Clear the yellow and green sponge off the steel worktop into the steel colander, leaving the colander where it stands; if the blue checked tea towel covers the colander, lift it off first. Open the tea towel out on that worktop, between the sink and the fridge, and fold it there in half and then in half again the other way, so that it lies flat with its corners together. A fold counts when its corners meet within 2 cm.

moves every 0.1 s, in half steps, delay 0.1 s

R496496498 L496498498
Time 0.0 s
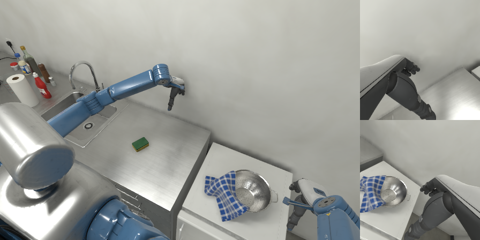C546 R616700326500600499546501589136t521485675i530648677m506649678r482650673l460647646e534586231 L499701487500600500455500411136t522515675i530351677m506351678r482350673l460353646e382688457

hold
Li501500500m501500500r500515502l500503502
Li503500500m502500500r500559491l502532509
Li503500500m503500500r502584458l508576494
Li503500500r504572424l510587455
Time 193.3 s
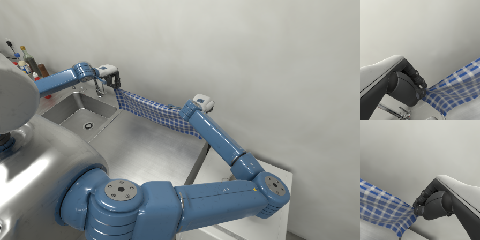C546 R533705457514595528543469585000t520553678i533568677m506569678r485561580l469559572e572660318 L402703524514595527457531415000t520451675i533434677m505435676r485439580l469441572e283670426

R478544449 L476544449
R475552443e499518470 L473548445
R475552445 L473550445
R475554445 L473552445
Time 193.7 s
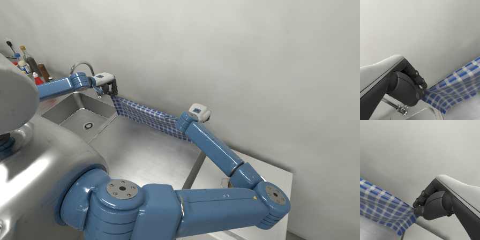C546 R528715447514595528543469584000t520553678i533568677m506569678r485561580l469559572e572664311 L397713514514595528457531415000t520451675i533434677m505435676r485439580l469441572e275670419

R475552445 L473552445
R475552445 L473550445
R473552443 L471548443
R473552439496500500500e497514472 L469550441498500502500e475490473
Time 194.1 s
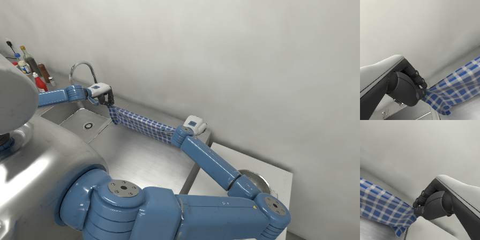C546 R523726436514595528543468584000t520553678i533568677m506569678r485561580l469559572e571669303 L392724503514595528457531415000t520451675i533434677m505435676r485439580l469441572e268669411

R471550437e497512474 L469550437
R471550437496500502500 L467550437496500502500
R469552435 L467550433
R469552435496500502500 L467548435
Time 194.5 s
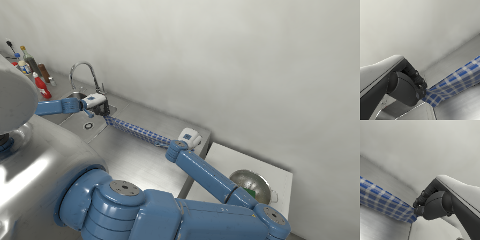C546 R516737423513595527544470585000t520553678i533568677m506569678r485561580l469559572e569672296 L385735490514595527457530415000t520451675i533434677m505435676r485439580l469441572e261666404

R469552435e493518472 L467550435496500502500
R469550435e493514474 L467550435
R471550435496500500500 L467548437496500502500
R471550437496500502500 L467548435
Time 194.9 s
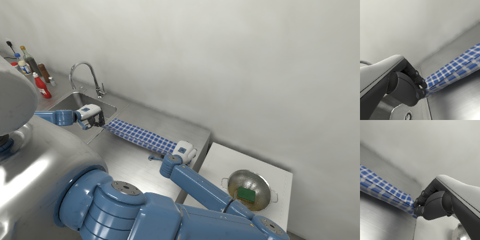C546 R510748409513596525544472585000t520553678i533568677m506569678r485561580l469559572e568676289 L378746476513596525457528414000t520451675i533434677m505435676r485439580l469441572e256663397

R471548439496500502500 L469544439498500502500
R473540447 L473538447e489496480
R478534453 L478532453498500502500e491496486
R480530459 L478530459
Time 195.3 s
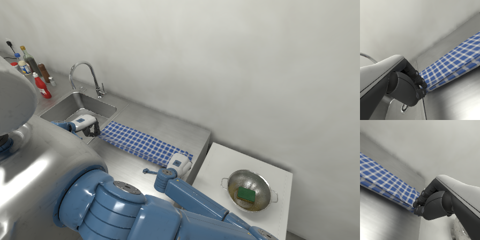C546 R503759396512596523544474586000t520553678i533568677m506569678r485561580l469559572e564681281 L371757463512596524457527414000t520451675i533434677m505435676r485439580l469441572e252662389

R482528461 L480528461
R484524465e494506490 L482524465
R487520471 L487518471
R493510482 L491508482
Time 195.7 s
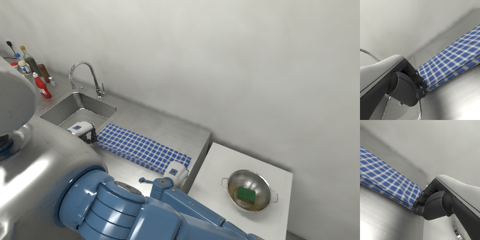C546 R499764389512597523544474586000t520553678i533568677m506569678r485561580l469559572e563683279 L368762456512597523457526414000t520451675i533434677m505435676r485439580l469441572e250662385

R498502494
hold
hold
L500498498
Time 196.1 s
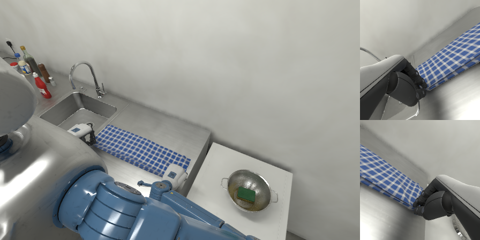C546 R498766387512597523544474586000t520553678i533568677m506569678r485561580l469559572e563683278 L367764454512597523457526414000t520451675i533434677m505435676r485439580l469441572e250662384

R500498496
hold
hold
L498498498
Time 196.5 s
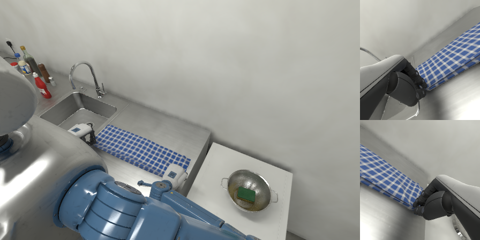C546 R498766387512597523544474586000t520553678i533568677m506569678r485561580l469559572e563683278 L367764454512597523457526414000t520451675i533434677m505435676r485439580l469441572e250662384

hold
hold
hold
hold
R504480502494500502500 L504480502494500502500
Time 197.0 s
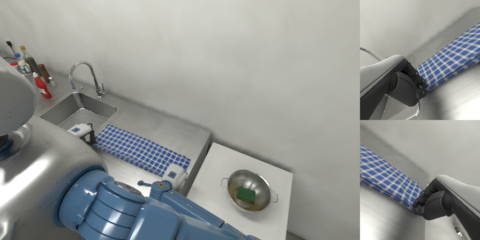C546 R498766387512597523544474586000t520553678i533568677m506569678r485561580l469559572e563683278 L366764454512597523457526414000t520451675i533434677m505435676r485439580l469441572e250662384

R506460508488500507500 L506458508488500507500
R511438514482500509500 L511436516482500511500
R513426517478498511500e530454535 L513426517479500513500
R513418517475498513500 L513418517475502513500
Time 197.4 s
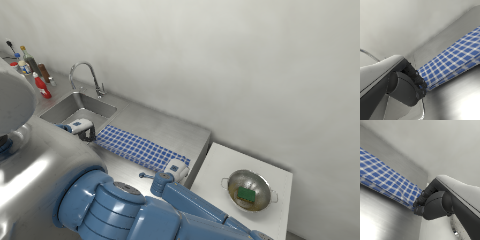C546 R499757389507599514545485588000t520553678i533568677m506569678r485561580l469559572e565679280 L368755456507599514456516412000t520451675i533434677m505435676r485439580l469441572e250655392

R513416517475500513500 L511416518475502513500
R509416516475500513500 L511414516475500513500
R509416514475498513500 L511414516475500513500
R509416514477498511500e520454549 L511416514477502511500
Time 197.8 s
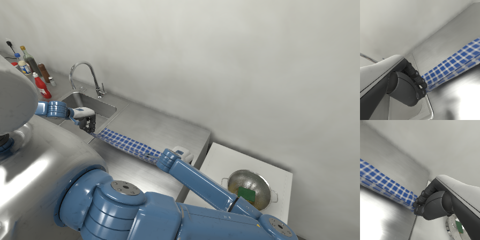C546 R501740392497600496546505589000t520553678i533568677m506569678r485561580l469559572e571670289 L369738459498600496456495411000t520451675i533434677m505435676r485439580l469441572e253644403

R511416516477500511500 L511416514477502511500
R511416516477500511500 L511416514477500511500
R509418514477500513500 L511416514477500513500
R509418514477498511500 L509420514477502513500
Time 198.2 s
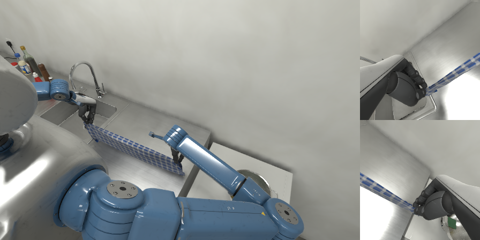C546 R502723395489597479544523587000t520553678i533568677m506569678r485561580l469559572e574661298 L371721462490597479457477413000t520451675i533434677m505435676r485439580l469441572e257646409

R509422512477498511500 L509422512477502511500
R506436510480500509500 L508436510480502509500
R504454506486500507500 L506454504486502507500
R502474502 L504474500
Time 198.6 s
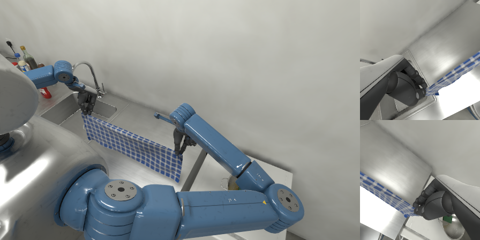C546 R504708397482592465542539582000t520553678i533568678m506570678r485561580l469559572e575655307 L372706464483592466458462418000t520451675i533434677m505435676r485439580l469441572e265653417

L500488498498500504500
hold
hold
hold
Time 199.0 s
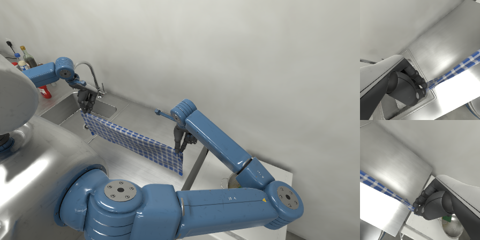C546 R504706397482591464541541581000t520553678i533568678m506570678r485561580l469559572e575654309 L372704464481591464459459419000t520451675i533434677m505435676r485439580l469441572e268655419

hold
hold
R502500498 L500500498
hold
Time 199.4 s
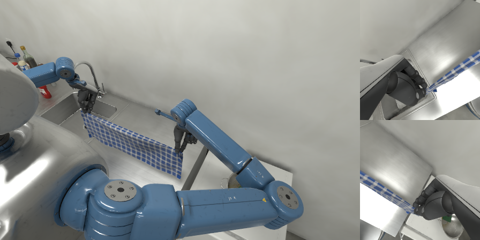C546 R504706397482591464541541581000t520553678i533568678m506570678r485561580l469559572e575654309 L372704464481591464459459419000t520451675i533434677m505435676r485439580l469441572e268655419

hold
L500496498
hold
hold
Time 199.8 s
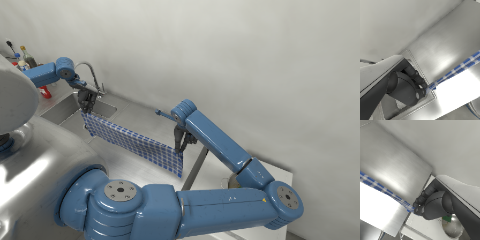C546 R504707397482591464541541581000t520553678i533568678m506570678r485561580l469559572e575654309 L372705464481591464459459419000t520451675i533434677m505435676r485439580l469441572e268655419

hold
hold
hold
hold
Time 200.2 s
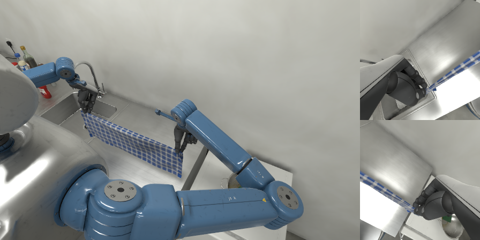C546 R504707397482591464541541581000t520553678i533568678m506570678r485561580l469559572e575654309 L372705464481591464459459419000t520451675i533434677m505435676r485439580l469441572e268655419

hold
hold
hold
hold
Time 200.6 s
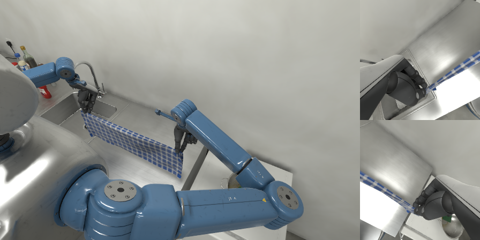C546 R504707397482591464541541581000t520553678i533568678m506570678r485561580l469559572e575654309 L372705464481591464459459419000t520451675i533434677m505435676r485439580l469441572e268655419

hold
hold
hold
hold
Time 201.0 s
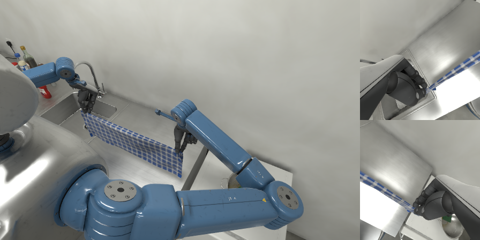C546 R504707397482591464541541581000t520553678i533568678m506570678r485561580l469559572e575654309 L372705464481591464459459419000t520451675i533434677m505435676r485439580l469441572e268655419

hold
hold
hold
hold
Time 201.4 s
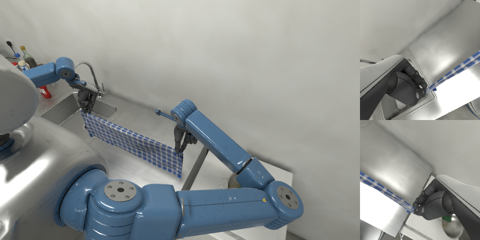C546 R504707397482591464541541581000t520553678i533568678m506570678r485561580l469559572e575654309 L372705464481591464459459419000t520451675i533434677m505435676r485439580l469441572e268655419

hold
hold
hold
hold
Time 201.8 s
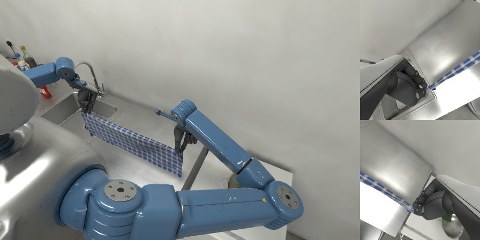C546 R504707397482591464541541581000t520553678i533568678m506570678r485561580l469559572e575654309 L372705464481591464459459419000t520451675i533434677m505435676r485439580l469441572e268655419

hold
hold
hold
hold
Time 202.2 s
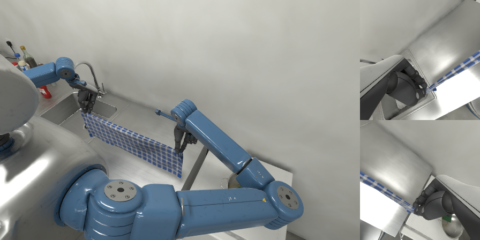C546 R504707397482591464541541581000t520553678i533568678m506570678r485561580l469559572e575654309 L372705464481591464459459419000t520451675i533434677m505435676r485439580l469441572e268655419

hold
hold
hold
R506510510e498498510 L506510510
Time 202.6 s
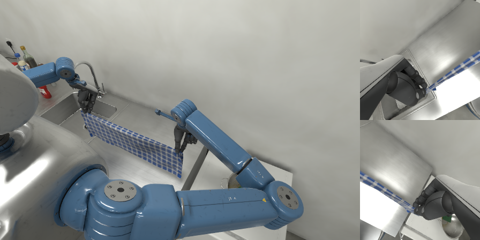C546 R504707397482591464541541581000t520553678i533568678m506570678r485561580l469559572e575654309 L372705464481591464459459419000t520451675i533434677m505435676r485439580l469441572e268655419

R515524525 L515524523
R524538539 L522538537
R528546549 L526548547
R529552553 L531552553
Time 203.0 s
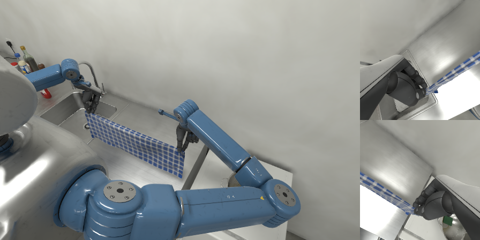C546 R507713404482591463541541581000t520553678i533568678m506570678r485561580l469559572e575655311 L375711470481591463459459419000t520451675i533434677m505435676r485439580l469441572e272661421

R531552553 L531552553
R530550551 L528550551
R528550551 L528550551
R529552553 L529550553506500498500
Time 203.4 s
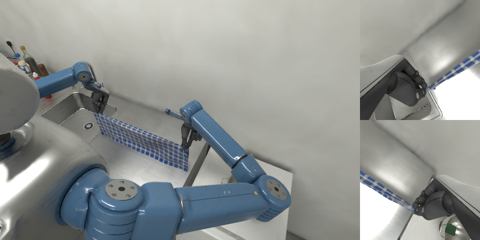C546 R514726417481591462541542581000t520553678i533568678m506570678r485561580l469559572e571661318 L382724484481591462459458419000t520451675i533434677m505435676r485439580l469441572e285672426

R531552555506500498500 L531550555508500496500
R533552557510500496500e485516527 L531552557510500496500
R533552559512502495500 L531554557510500496500
R533552561512502495500 L531552559512500495500
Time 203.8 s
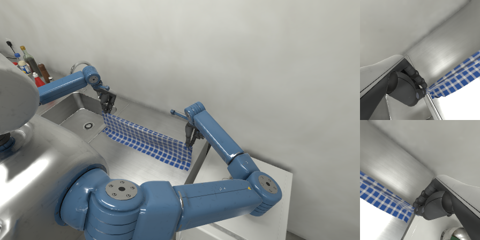C546 R521737430483592466542539582000t520553678i533568678m506570678r485561580l469559572e568665323 L389736497483592466458462418000t520451675i533434677m505435676r485439580l469441572e294679429

R533552561512500495500 L533552561512500495500
R533554559512500493500 L533552561512500495500
R533554559512502493500 L533552559512498495500
R531554559512502493500 L531552559514498493500
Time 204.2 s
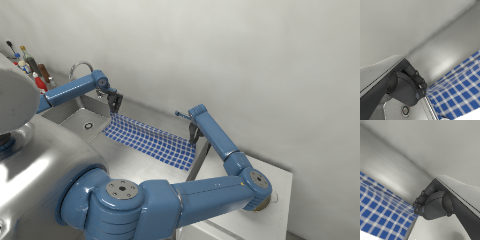C546 R527748442485594470542533584000t520553678i533568678m506570678r485561580l469559572e564669328 L395746509485594470457466416000t520451675i533434677m505435676r485439580l469441572e302683431

R531550559512500495500e474518537 L531552557514500493500
R526542551510500496500 L526542551
R526532545 L524534545508500498500
R522530539 L522528541
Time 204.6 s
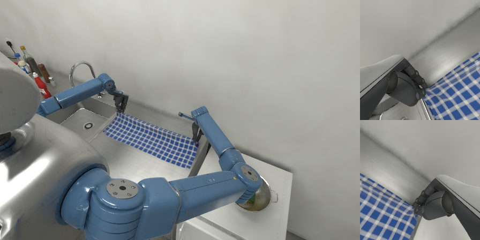C546 R534760456487596475543528586000t520553678i533568678m506570678r485561580l469559572e558673337 L402758523488596475456472415000t520451675i533434677m505435676r485439580l469441572e315688434

R520526539506500498500 L520526537
R518522533 L518520533
R515516525 L515516525
R509508514 L509508514
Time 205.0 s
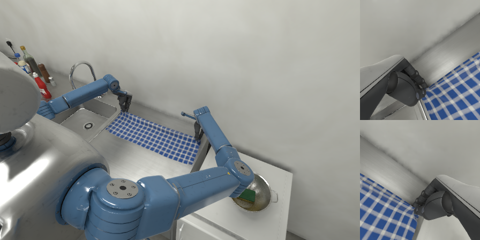C546 R538765463488596476543527586000t520553678i533568678m506570678r485561580l469559572e554675342 L406763530488596475456473415000t520451675i533434677m505435676r485439580l469441572e322689436

hold
hold
hold
hold
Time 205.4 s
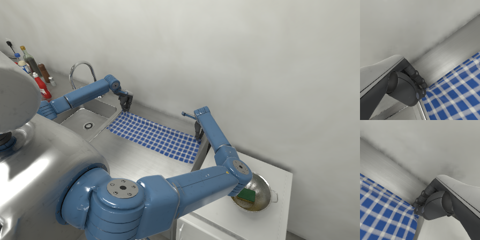C546 R538765464488597477543526586000t520553678i533568677m506570678r485561580l469559572e553675343 L406764531488596477456474414000t520451675i533434677m505435676r485439580l469441572e325689437

hold
hold
hold
hold
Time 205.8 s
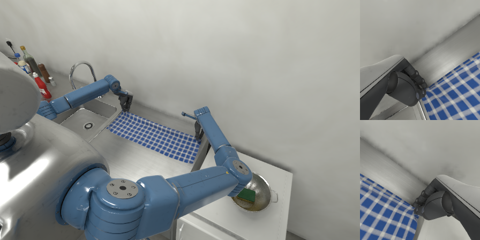C546 R538766464488597477543526586000t520553678i533568677m506570678r485561580l469559572e553675343 L406764531488597477456474414000t520451675i533434677m505435676r485439580l469441572e324689437

Rt505537485i496488495m501487492r500500501l500500501 Lt504476492i497509496m502509495r500500501l500500501
Rt503518493i500504501m502501497r500498506l500500504 Lt503488497i500495501m503496499r501503504l501501502
Rt502496498i501516501m503517500r501495508l501497509 Lt501502501i501481502m503483501r500501507l501502506
Rt501488499i500516500m501517500r500498506l502497510 Lt500509502i501479502m501483500r500502508l501503507
R500498498t500484500i500520498m501519501r500499503 Lt500513503i500481501m501478502
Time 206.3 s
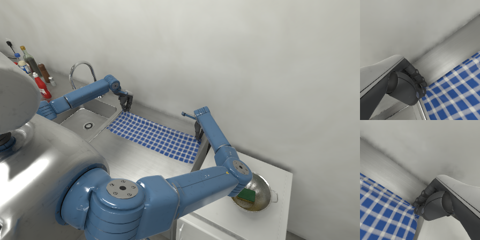C546 R538765464488597477544526586000t521556677i534574679m508575677r486559585l468558576e553675343 L406764531488597477456474414000t522447674i533427678m508428676r486441583l469442575e324689436

Rt500489500i500513499m500510500r500500503l501499504 Lt500508502i500489500m500487502r500500503
Rt500497500i500507500m500504500r500500503 Lt500502500i500496499m500494501r500500503l501500502
Ri500500501r500500503 Lr500500503l501500502
Rr500500503 Lr500500503l501500502
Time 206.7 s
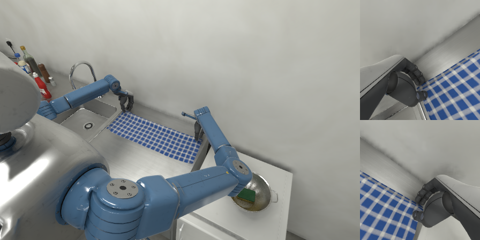C546 R538766464488597477543526586030t521541676i533592677m509593677r486557590l470555584e553675343 L406764531488597477456474414029t521459677i533409678m509408678r486442589l469444580e324689437

Rm500499500r500500503 Lr500501502l500500503
R500488498 L500488498r500501502
R500470498 L500470498
R500454494t500504500i500496500m500498501 L498454496t500497500i500503500m500503500l501501501
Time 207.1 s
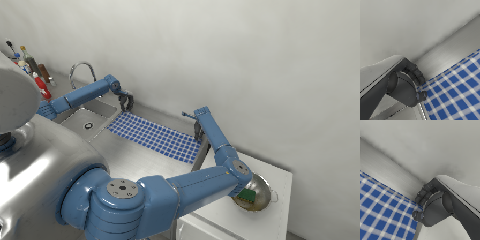C546 R538764464488597477543526586028t521542677i533591678m509591678r486557593l470555584e554674343 L406762531488597477456474414028t521458676i534409678m509409678r486443593l469444584e324688437

R495448488t500503499i500498499m500499500e512478503 L496446490i500502500m500501500e493482512
R489456478502492500500t501513497i499493498m500494498r500500498l500500498 L491454478502508498500t501487497i499506498m500506498r500500497l501500498
R484470469506480500500t500502500i500499500m500497500r500500501l500500501 L484470463504520494500t500499500i500502500m500502500r500500501l501500500
R478484455510472500500t500505499i500497500m500497499r500500499l500500499 L475488447506528492500t500497499i500502499m500502499r501500500l500500499
